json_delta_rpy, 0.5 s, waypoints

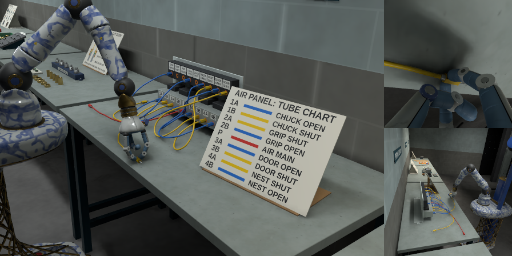R 357 -327 14, -2 -33 -94, -6 -94 33, 18, tips 0 29 101, 11 2 144, -11 1 143. Base. Camera -236 -1452 609, 56 75 -36, 81 -59 2

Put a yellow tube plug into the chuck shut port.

{"arm": {"position": {"x": 10.3, "y": 15.7, "z": 51.0}, "rotation": {"roll": 0.2, "pitch": 0.2, "yaw": 4.8}, "grip": 0.13, "thumb": {"thumb_x": 0.0, "thumb_y": -0.1, "thumb_z": 0.6}, "index": {"index_x": -22.7, "index_y": -0.7, "index_z": -13.0}, "middle": {"middle_x": 22.1, "middle_y": -2.2, "middle_z": -13.0}}, "base": {"forward": -0.1, "left": 0.0, "turn_left": 0.0}}
